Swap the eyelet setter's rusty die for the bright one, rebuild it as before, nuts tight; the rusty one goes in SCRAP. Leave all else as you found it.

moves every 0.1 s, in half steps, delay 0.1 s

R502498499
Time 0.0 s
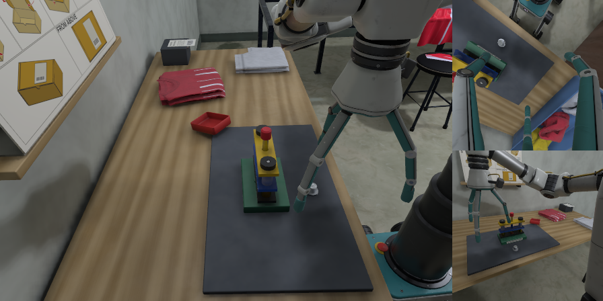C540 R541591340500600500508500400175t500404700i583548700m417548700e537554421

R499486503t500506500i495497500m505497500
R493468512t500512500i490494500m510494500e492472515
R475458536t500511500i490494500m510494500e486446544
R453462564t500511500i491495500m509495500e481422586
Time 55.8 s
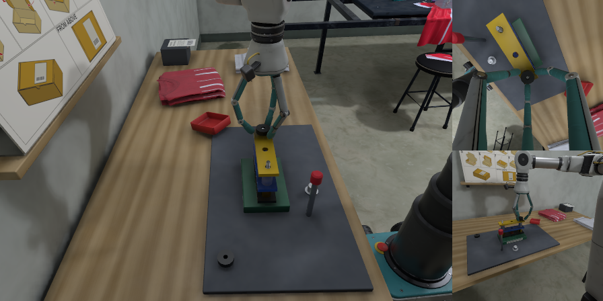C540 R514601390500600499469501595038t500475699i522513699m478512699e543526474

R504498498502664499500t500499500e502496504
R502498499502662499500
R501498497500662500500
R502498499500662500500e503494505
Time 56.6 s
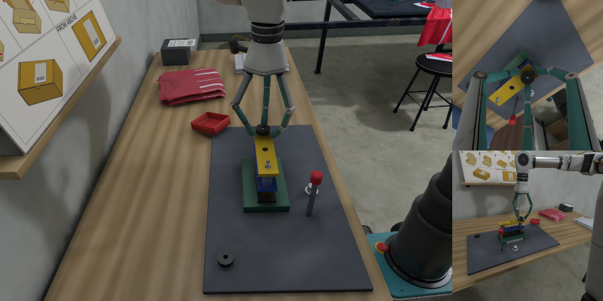C540 R514601390500600499598500521039t500474700i522513699m477513699e543524474

R502498499502662499500
R502498499502662499500
R502498499500664500500
R503496496501664502500t500506500i496498501m505497500e502490499
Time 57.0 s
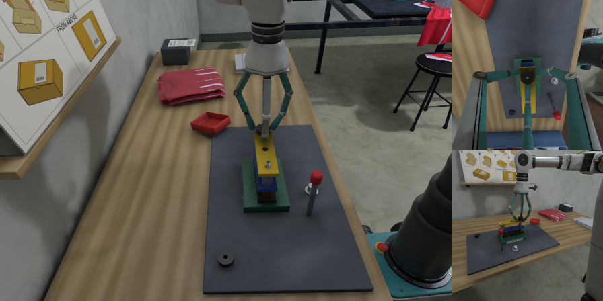C540 R514601390500600500578500437039t500474700i522513699m477513699e543523474

R503498496500664500500t500511500i491495501m509494500
R503496496500636500500t500504499i495497499m505497499
R502500499500590500500t500507497i491494496m510494496
Rt500512495i486492494m515491494
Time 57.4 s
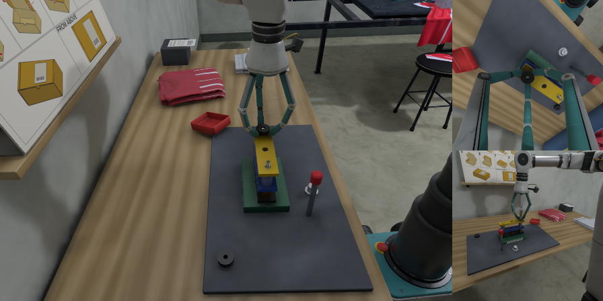C540 R514601390500600500502500400028t500479700i517510700m482510700e543522474

Ri486493495
R504496498t500511497
Rm513491495
hold
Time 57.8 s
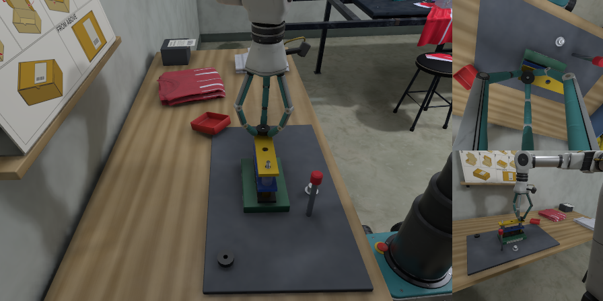C540 R514601390500600500483500401025t500481698i517509699m484510699e543522474

hold
hold
R504496498500450500500
R504496498500400500500
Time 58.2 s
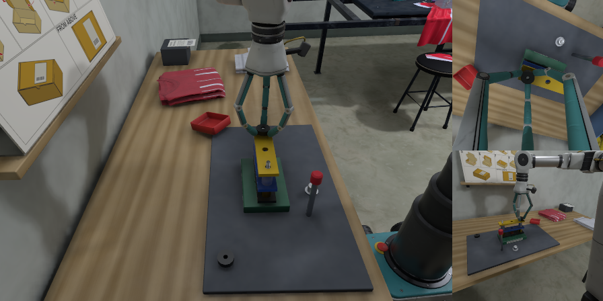C540 R514601390500600500484500401025t500481698i516510699m483510699e543522474

R504496498500360500500
R504496498500344500500e500502500
R503496496500340500500i488491495m515493495
R503496496500338500500
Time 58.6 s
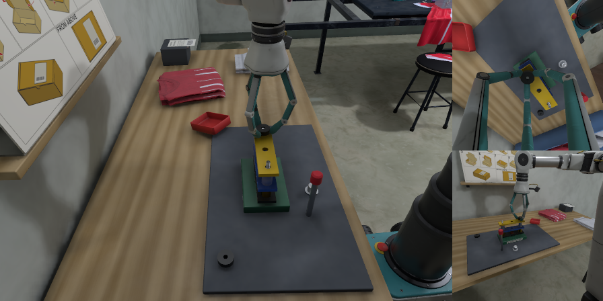C540 R514601390500600500553500415025t500481698i515510699m482509699e543523474

R504496498501338502500
R504496498501336502500
R504496498501336502500
R504496498500336500500
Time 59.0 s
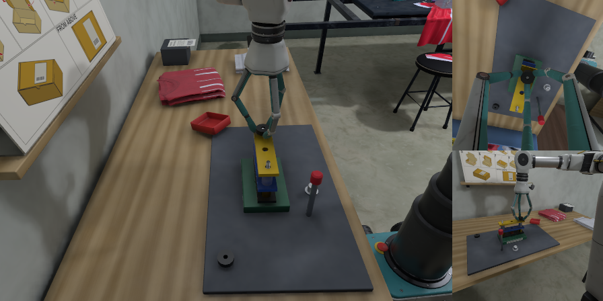C540 R514601390500600500599500487025t500481698i516510699m483509699e543523474

R504496498500336500500i489491496m516494495e501502502
R504496498500338500500
R504496498500338500500
R502496499500338500500
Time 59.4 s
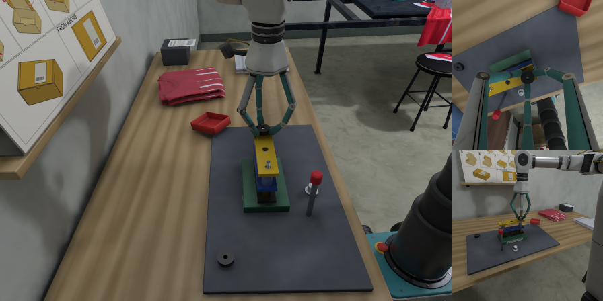C540 R514601390500600500572500569025t500481698i517509699m484509699e543524474

R502496499500336500500i487492495m513493495
R502496499500336500500
R502496499500336500500e501502502
R502496499500336500500
